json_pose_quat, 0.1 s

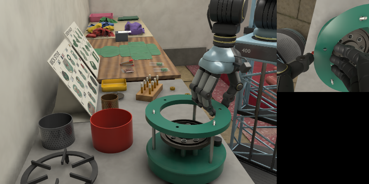R 612 44 186, 3 -2 -100, 89 -45 3, 36, tips 0 -33 175, 30 33 178, 0 26 177, -30 33 178. Base. Camera 1301 381 540, -66 -64 -39, -68 73 -3
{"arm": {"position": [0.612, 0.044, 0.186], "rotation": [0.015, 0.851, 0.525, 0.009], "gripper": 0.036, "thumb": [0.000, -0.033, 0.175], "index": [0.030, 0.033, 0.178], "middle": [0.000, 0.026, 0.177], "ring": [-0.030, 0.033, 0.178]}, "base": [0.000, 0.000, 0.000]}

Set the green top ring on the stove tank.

{"arm": {"position": [0.612, 0.045, 0.187], "rotation": [0.017, 0.851, 0.524, 0.011], "gripper": 0.037, "thumb": [0.000, -0.034, 0.175], "index": [0.030, 0.034, 0.178], "middle": [0.000, 0.027, 0.177], "ring": [-0.030, 0.034, 0.178]}}
